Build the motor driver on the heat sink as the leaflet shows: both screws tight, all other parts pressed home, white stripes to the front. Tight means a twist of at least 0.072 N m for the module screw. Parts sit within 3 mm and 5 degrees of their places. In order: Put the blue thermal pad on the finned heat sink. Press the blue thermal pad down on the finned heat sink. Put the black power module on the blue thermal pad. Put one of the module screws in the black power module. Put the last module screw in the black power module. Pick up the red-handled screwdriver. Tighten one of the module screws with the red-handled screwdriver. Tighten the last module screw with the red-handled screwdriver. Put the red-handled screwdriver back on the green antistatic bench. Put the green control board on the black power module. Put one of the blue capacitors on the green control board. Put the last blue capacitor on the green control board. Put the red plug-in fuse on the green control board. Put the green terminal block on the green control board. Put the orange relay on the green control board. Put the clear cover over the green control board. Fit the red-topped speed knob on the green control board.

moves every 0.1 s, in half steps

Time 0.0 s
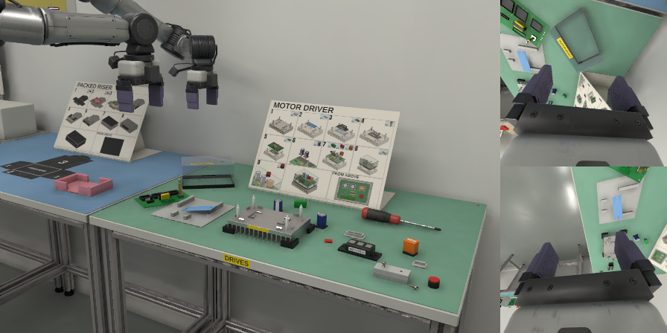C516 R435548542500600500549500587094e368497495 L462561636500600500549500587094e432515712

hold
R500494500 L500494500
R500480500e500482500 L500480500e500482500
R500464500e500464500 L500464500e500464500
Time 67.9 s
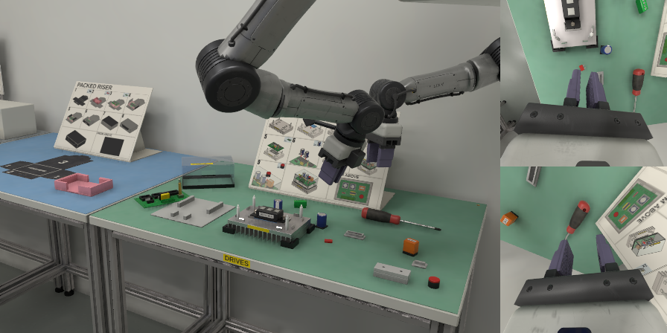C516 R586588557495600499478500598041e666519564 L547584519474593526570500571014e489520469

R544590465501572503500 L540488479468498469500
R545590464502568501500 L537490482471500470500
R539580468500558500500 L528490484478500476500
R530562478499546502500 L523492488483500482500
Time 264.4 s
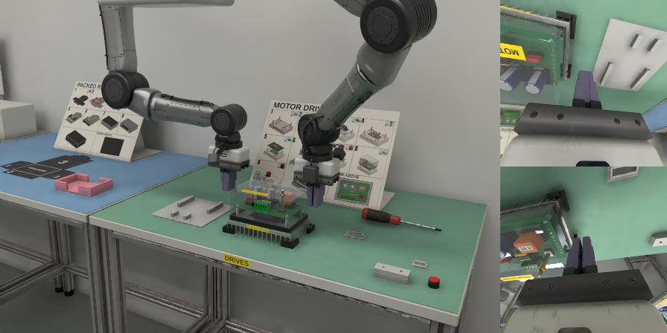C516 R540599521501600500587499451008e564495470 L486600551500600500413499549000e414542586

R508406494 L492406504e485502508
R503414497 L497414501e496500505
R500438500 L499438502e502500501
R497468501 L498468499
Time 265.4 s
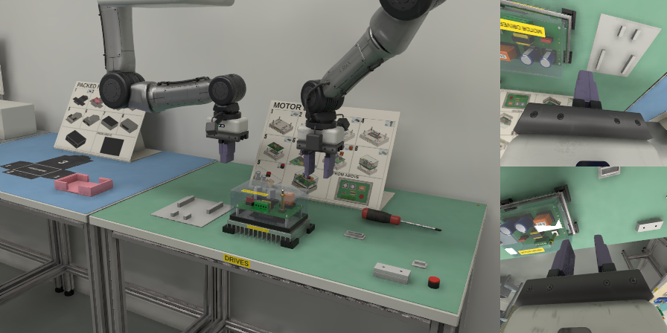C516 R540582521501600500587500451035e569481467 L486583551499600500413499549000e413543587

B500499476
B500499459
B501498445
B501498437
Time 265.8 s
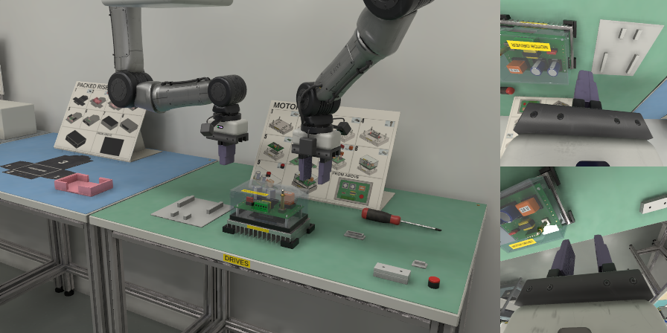C516 R536582508501600500580500440035e559481453 L486583546499600501420499560000e417543590

B500498435
B500498438
B501499445
B501499457
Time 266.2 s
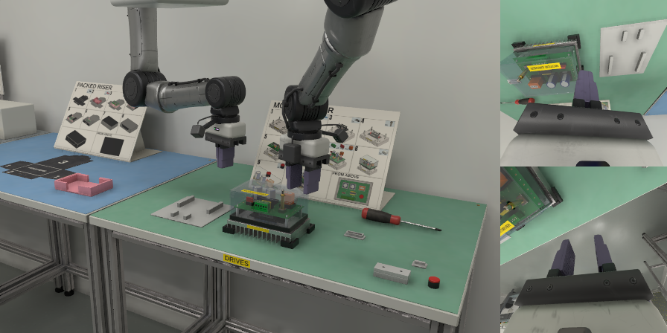C516 R527582493501600500568500426035e539481434 L485583539500600501432499574000e426543595

R499500502 B500499473
hold
hold
hold
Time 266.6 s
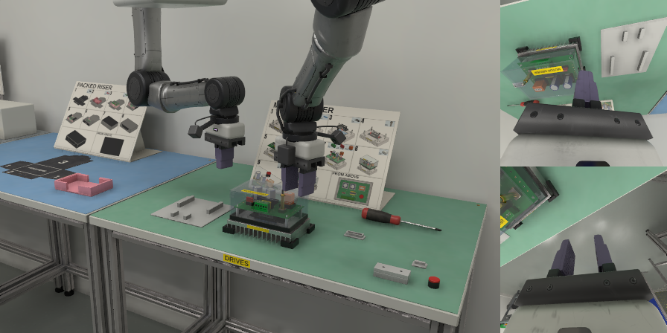C516 R525582491501600500565500424035e534481430 L485583538500600501435499576000e428543596

hold
hold
hold
R521504494500484500500
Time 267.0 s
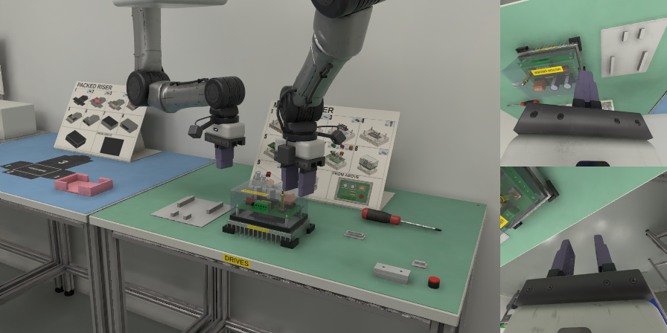C516 R526582490501600500567500425035e534481430 L485583538500600501435499576000e428543596

R544508486500464500500
R565512478500448500500
R579518474500436500500
R586522472500432500500
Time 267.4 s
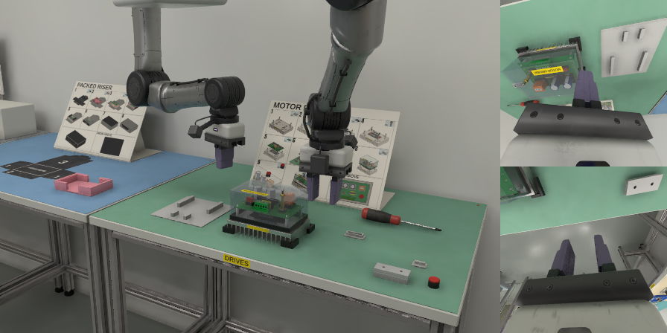C516 R541586485501600500591500459035e537479431 L485583538500600501435499576000e428543596

R587524470500430500500
R587528470500430500500
R586534472500430500500
R585538474500430500500
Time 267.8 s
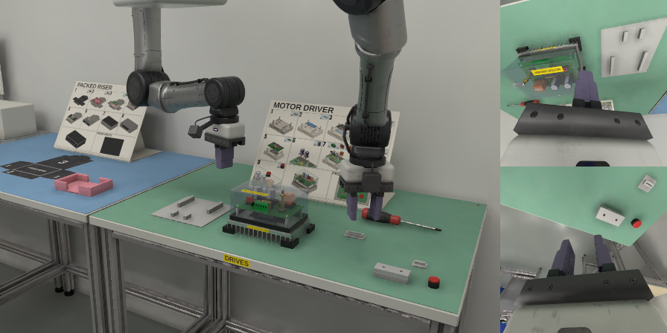C516 R560593479500600500599500510035e541479434 L485583538500600501435499576000e428543596

R586542472500428500500
R586548472500428500500
R584552472500430500500
R579552474500434500500e525540548
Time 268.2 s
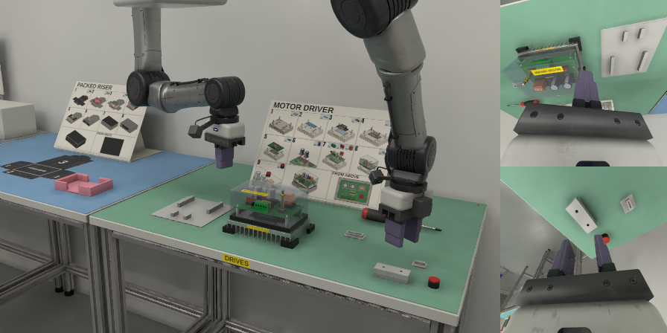C516 R579604473499600501581500559035e545487441 L485583538500600501435499576000e428543596

R577550475499438497500e527544554
R570548478499444497500
R556544482500452500500
R535534488500468500500
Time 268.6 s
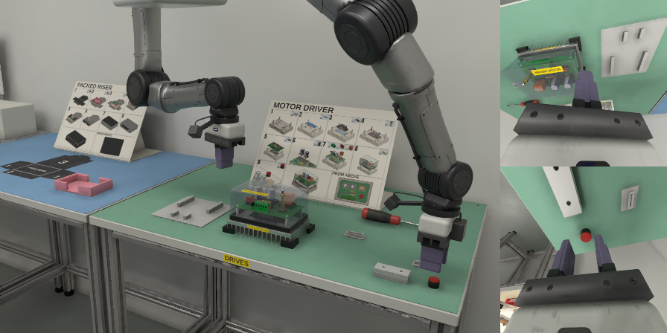C516 R593613469500600501553499585035e549498453 L485583538500600501435499576000e428543596

R514524494498484499500
R501514496
R499508497
hold
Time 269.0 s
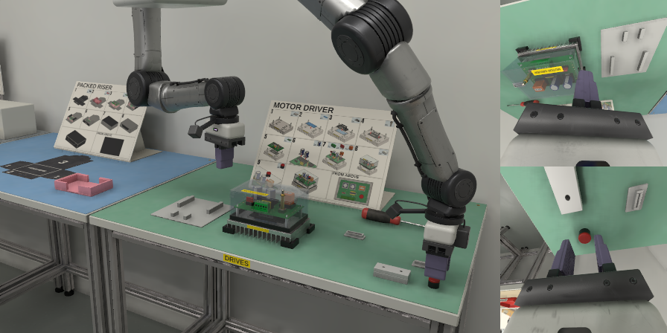C516 R594616468500600500549500587035e549502457 L485583538500600501435499576000e428543596

hold
hold
R499518502
R496534505
R493534508
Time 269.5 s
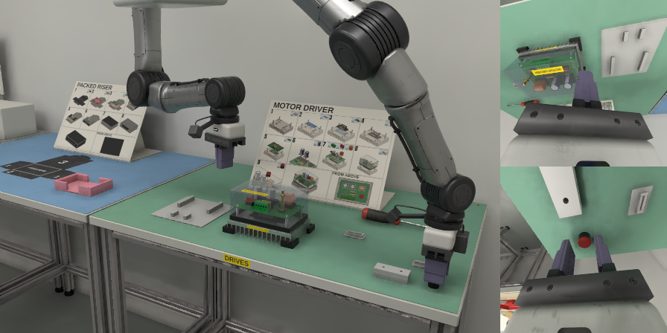C516 R593620469500600500549500587035e548506460 L485583538500600501435499576000e428543596

R499520502
R503510499
R500506500
hold
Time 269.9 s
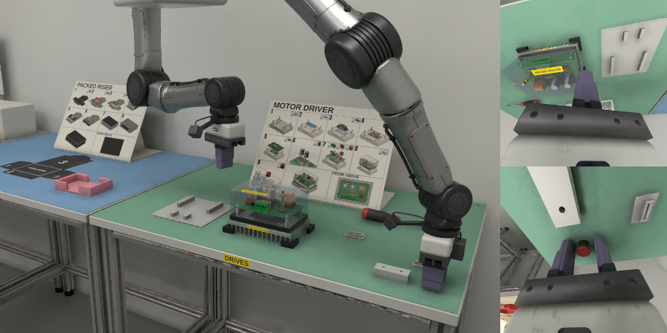C516 R593623469500600500549500587035e548509464 L485583538500600501435499576000e428543596

hold
hold
R500500500502500501477
R500500500
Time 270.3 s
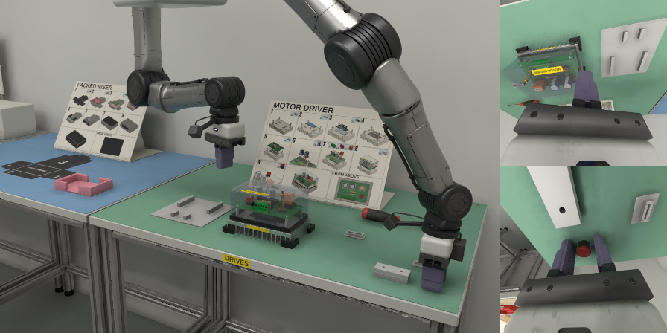C516 R593623469500600501549500587035e547509464 L485583538500600501435499576000e428543596

hold
hold
hold
hold
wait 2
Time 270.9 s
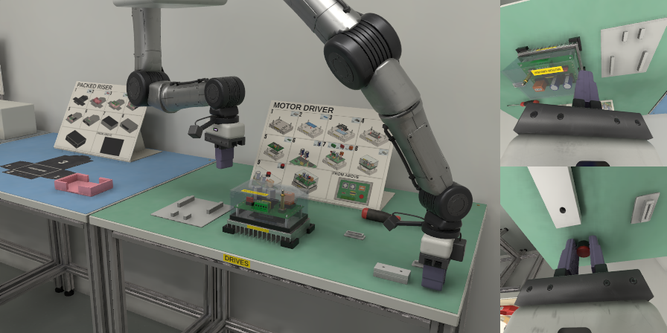C516 R593623469500600501549500587021e547509464 L485583538500600501435499576000e428543596

R499474502500498500500
R494448506498494499500
R474434517498482499500
R446432540502468501500
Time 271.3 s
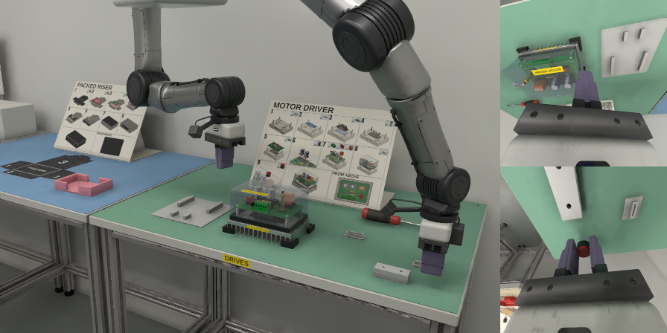C516 R591614471500600500544500590021e550499454 L485583538500600500435499576000e428543596

R424438556502456501500
R415442564500450500500
R409448570499446502500
R409454572499444502500
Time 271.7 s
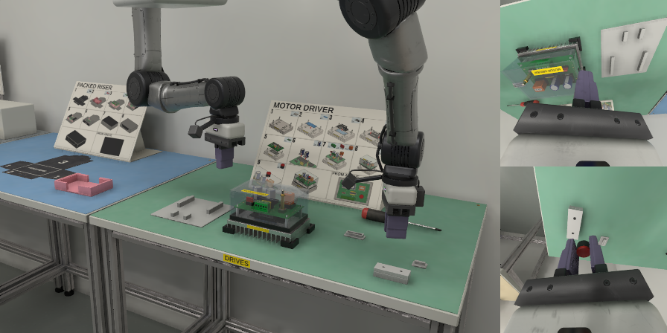C516 R573601484501600500509500600021e549487445 L485583538500600501435499576000e428543596

R409458572502442501500
R407460572502442501500
R404462573500442500500
R406466576500442500500
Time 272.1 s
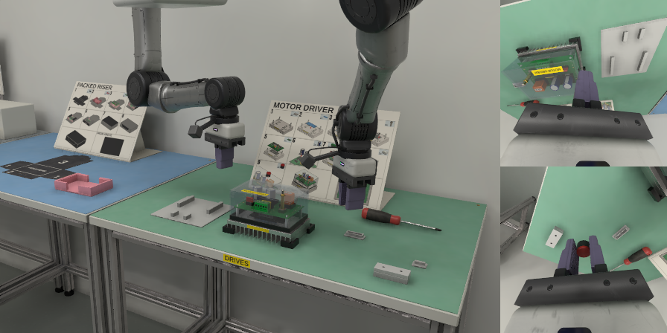C516 R553592500501600501465500594021e549486444 L485583538500600501435499576000e428543596

R406470574500440500500
R406472574499440502500
R406478574499442502500
R409488572500444500500e510554555
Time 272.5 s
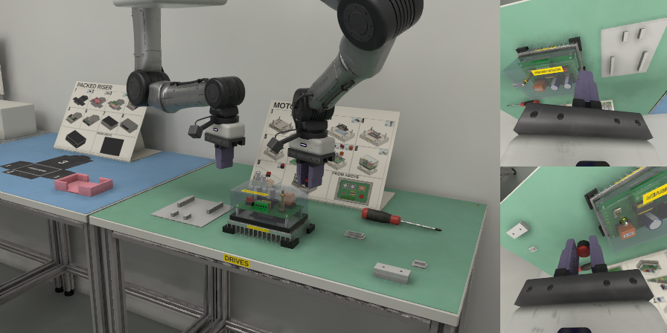C516 R532586516500600501428500569021e550494450 L485583538500600501435499576000e428543596

R426506557500456500500
R450520539500470500500
R476522518500484500500
R492518506
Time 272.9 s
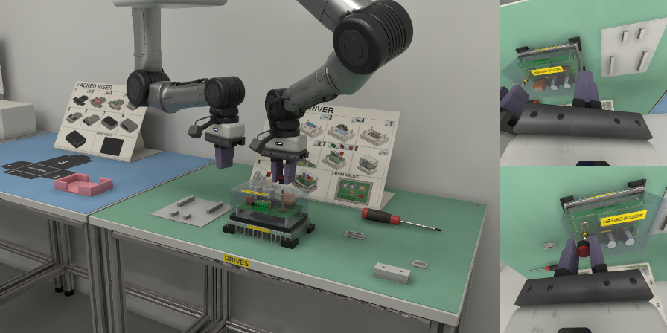C516 R520588525501600501413500549021e550503460 L484583538500600501435499576000e428543596

R500512500
R500506500
hold
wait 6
R502502501
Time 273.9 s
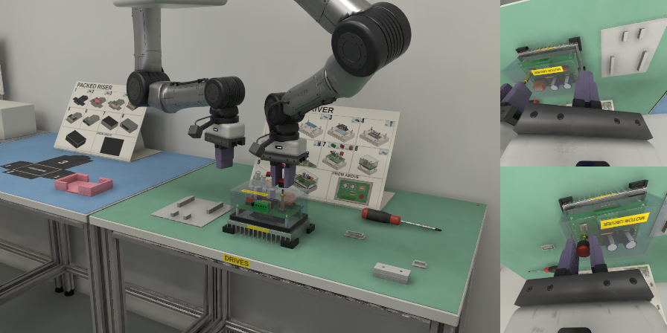C516 R520590525501600501413500549021e550504460 L485583538500600501435499576000e428543596

R501504503499500502500
R501506503
R500508500
R500508500
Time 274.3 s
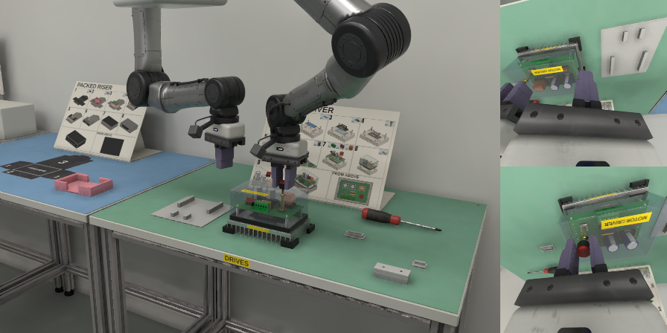C516 R520591526500600500413500549021e550505461 L485583538500600501435499576000e428543596

R500508500
R500506500
R500506500
hold
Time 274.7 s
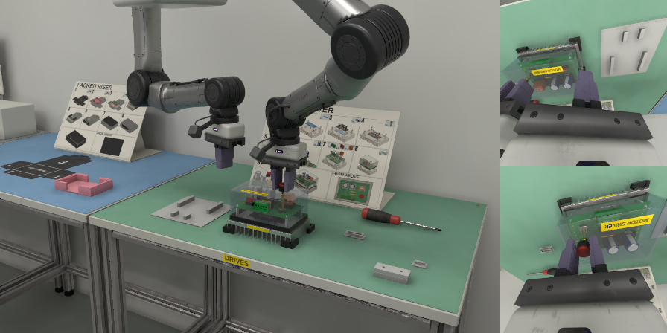C516 R520593526500600501413499549021e550505461 L485583538500600501435499576000e428543596

hold
hold
R500506500
R500512500
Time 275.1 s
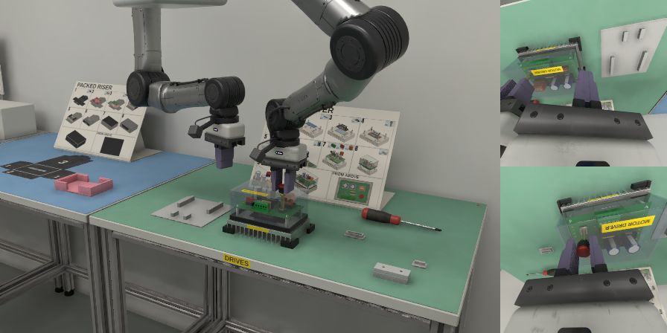C516 R520594526500600500413499549021e550505461 L485583538500600501435499576000e428543596

R500514500
R500514500
R500516500
R500518500
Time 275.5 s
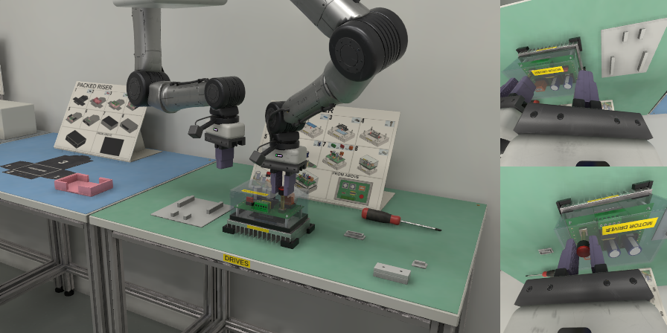C516 R520595526500600501413499549021e549506462 L485583538500600500435499576000e428543596

hold
hold
R500508500
R500502500
R502498501
